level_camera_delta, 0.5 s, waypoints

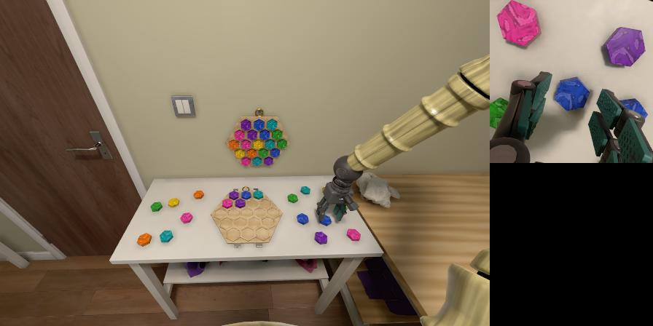R 337 606 480, 0 100 0, -100 0 -1, 57. Base. Head -13 36. Camera 660, 0 59 81, 100 0 0

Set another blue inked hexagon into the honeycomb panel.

R498527501500501500500 B500500500
